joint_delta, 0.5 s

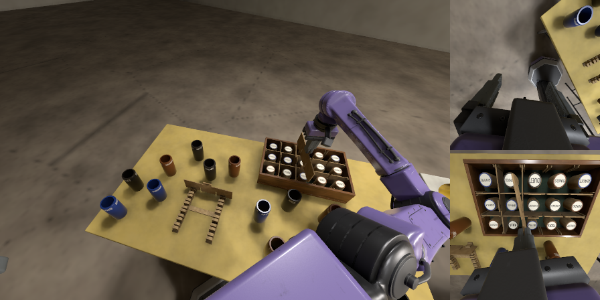R joints 144 116 52 112 -55 -136 85, 349 -542 199, 3 0 -100, -55 -83 -2, 2. L joints 170 89 29 123 -29 -133 84, 379 377 302, 0 0 -100, 0 -100 0, 94. Torso joints 769. Base. Head -29 49. Camera 118 -38 702, 58 -32 -75, -48 -87 0

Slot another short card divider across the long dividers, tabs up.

R527538495396410521457498 L500502500500498499500500 T501 B500500500 E500500
